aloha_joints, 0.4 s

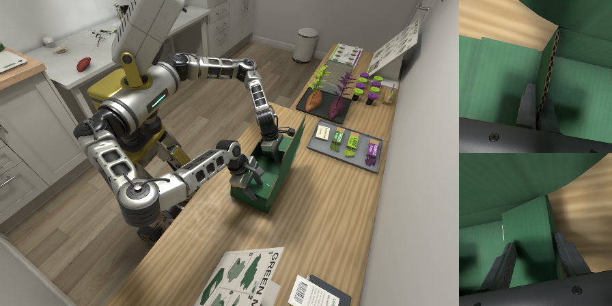R joints 94 30 -102 104 -116 68 -95, 512 -65 851, 48 10 -87, -3 -99 -13, 53. L joints 79 39 -91 96 61 -69 58, 537 158 788, 40 -3 -92, -9 -100 0, 3. Torso joints 314. Base. Camera 600 -515 1552, -26 61 -75, 92 40 1
[1.373, 0.688, -1.595, 1.684, 1.056, -1.204, 1.004, 0.02, 1.645, 0.518, -1.775, 1.821, -2.033, 1.187, -1.651, 0.48, 0.314, 0.000, 0.000, 0.000]

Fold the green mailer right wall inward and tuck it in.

[1.355, 0.683, -1.605, 1.670, 1.047, -1.181, 0.998, 0.03, 1.608, 0.424, -1.845, 1.744, -2.089, 1.267, -1.588, 0.24, 0.313, 0.000, 0.000, 0.000]
